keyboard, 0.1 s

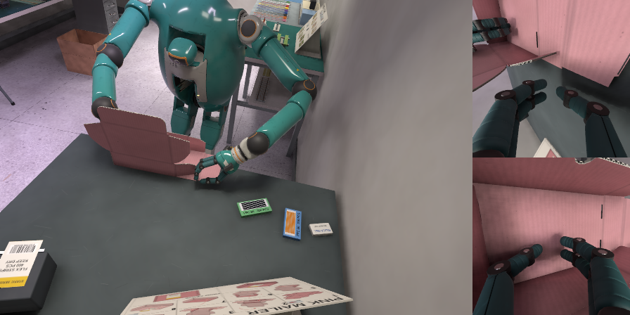R -257 730 750, 38 91 15, 92 -36 -15, 27, tips 0 -22 145, 12 22 146, -12 22 146. L -37 712 640, -75 65 -13, 66 74 -11, 14, tips 0 16 146, 12 -15 146, -12 -15 146. Base. Camera 1558, 8 68 73, 99 -12 0

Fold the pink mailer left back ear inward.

R> z12 L> a7 w2
